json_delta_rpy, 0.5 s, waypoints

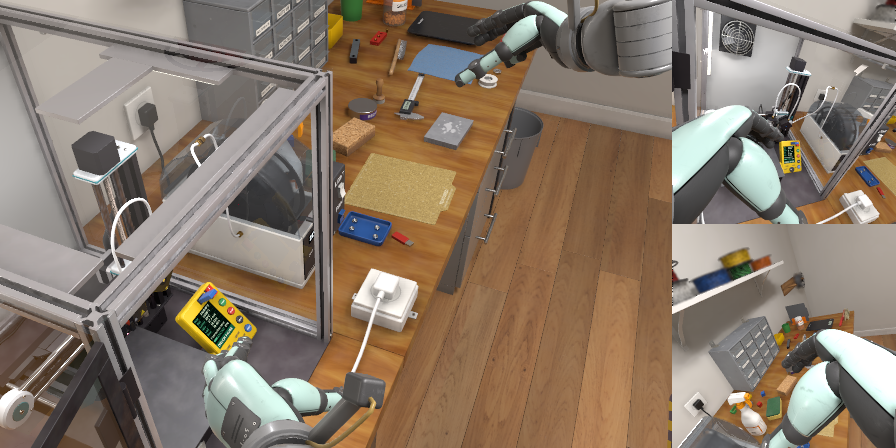R 410 -379 459, 81 4 -59, 9 -99 6, 96, tips 15 -10 124, 23 100 126, 6 104 125, -10 40 66. L 453 49 324, -4 -76 -65, -100 7 -2, 96, tips 15 12 123, 21 -106 124, 4 -106 125, -13 -107 122. Camera 283 348 812, 30 -69 -66, -92 -40 0

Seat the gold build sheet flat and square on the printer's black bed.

{"right": {"position": {"x": 22.4, "y": -45.5, "z": -20.6}, "rotation": {"roll": 5.3, "pitch": 0.1, "yaw": 5.6}, "grip": 0.61, "thumb": {"thumb_x": 0.1, "thumb_y": 19.8, "thumb_z": 0.9}, "index": {"index_x": 0.8, "index_y": -20.3, "index_z": -0.1}, "middle": {"middle_x": 0.0, "middle_y": -20.9, "middle_z": 0.0}, "ring": {"ring_x": 0.0, "ring_y": -0.4, "ring_z": 0.5}}, "left": {"position": {"x": -36.2, "y": 29.4, "z": -11.5}, "rotation": {"roll": 0.0, "pitch": 0.0, "yaw": -8.7}}}
